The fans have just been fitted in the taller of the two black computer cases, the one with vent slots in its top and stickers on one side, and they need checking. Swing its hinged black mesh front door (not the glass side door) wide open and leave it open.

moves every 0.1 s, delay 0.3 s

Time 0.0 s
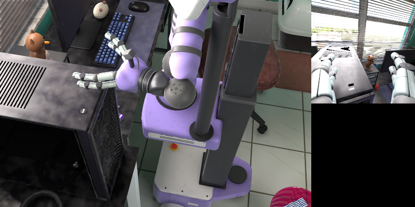C553 R460671418415508552551489586126t518426647i518574647m482574647r482426647e528641463

hold
R500500501499501500500
R500500501497502499500
R499501503492504498500
R498501505487508497500
R498501506485510496500
R497502506485510495500
R498502507485509495500
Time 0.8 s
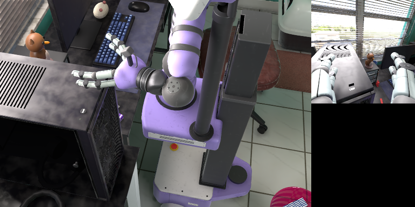C553 R460672419419516556556497583126t518426647i518574647m482574647r482426647e526641463

R498501507484509496500
R498501507484510496500
R497501507484510495500
R497502507484510495500
R498502507485509496500
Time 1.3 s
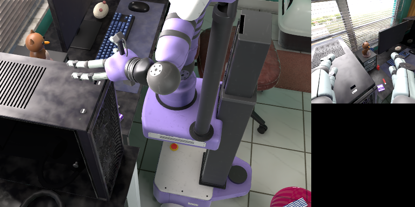C553 R459673422430538561569514571126t518426647i518574647m482574647r482426647e527641463

R498502507485509496500
R498501507484510495500
R497501507484510495500
R497502507484510496500
R498502508484510496500
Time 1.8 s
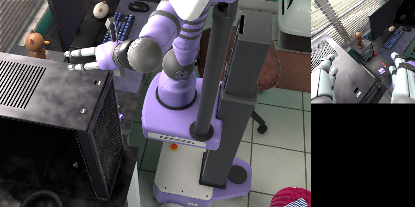C553 R458675426446561558582526551126t518426647i518574647m482574647r482426647e530641464

R498502508485509496500
R498502508485509496500
R498502508484510495500
R497502508484510495500
R497502508484510496500
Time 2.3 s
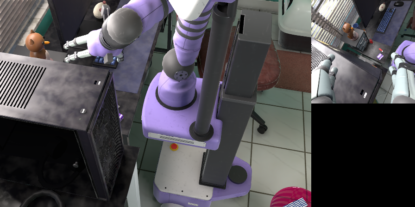C553 R457677430461580545592531526126t518426647i518574647m482574647r482426647e533641465

R498502508484509496500
R498502508485509495500
R498502508485510495500
R498503508484510496500
R498503509484510496500
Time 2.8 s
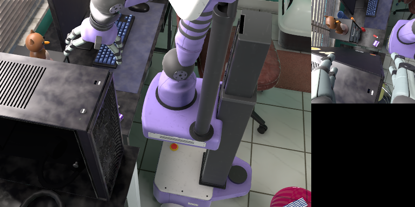C553 R456679434476595521597525496126t518426647i518574647m482574647r482426647e537642466

R498502509485510496500
R498503508485509495500
R498503508484509495500
R498503509484510496500
R498503509484510496500
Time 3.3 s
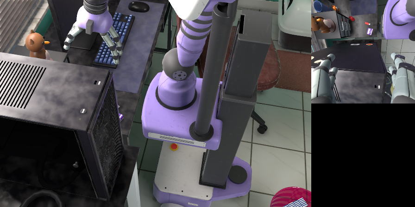C553 R455681438485599496595513472126t518426647i518574647m482574647r482426647e540642467

R499503508484510496500
R498504508485509495500
R498504509485509495500
R498504509484510496500
R499502507487508497500
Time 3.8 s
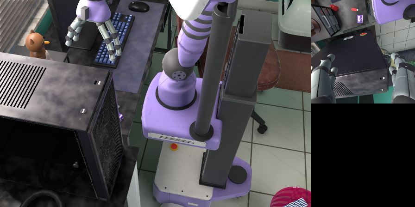C553 R455682442490594468588494454126t518426647i518574647m482574647r482426647e542643468

R500501504492505498500
R500501502496503499500
hold
R500500500
hold
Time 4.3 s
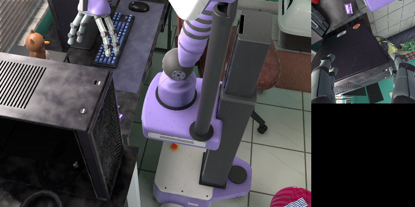C553 R454684444489587451581480445126t518426647i518574647m482574647r482426647e543643469

hold
hold
Re499500505
Re499500510
Re499500512
Re499500513
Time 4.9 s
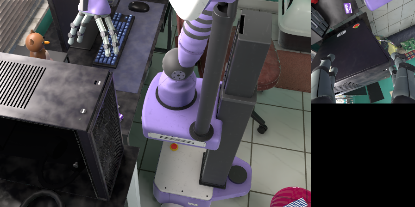C553 R454684444489587451581480445126t518426647i518574647m482574647r482426647e543643469

Re499500513
R499509500504499499500e497500511
R498521500508499498500e493499505
R496524497509500498500
R497521493508500498500
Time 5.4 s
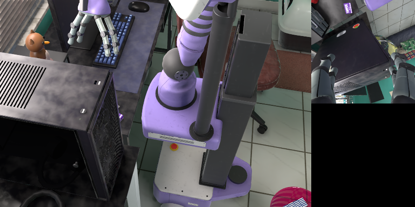C553 R454684444489587452581480445126t518426647i518574647m482574647r482426647e542643476

R497515490505500499500
R497510489
R501505491
R504501493500500500500
R508500494
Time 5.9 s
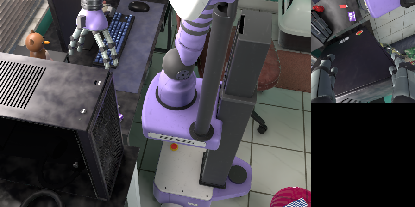C553 R452695441492593463581484444126t518426647i518574647m482574647r482426647e539642476

R511500494m500503499
R514500494m500506498
R515500493m500508497
R518500492500502499500m500508497
R521500492500503499500m500506497
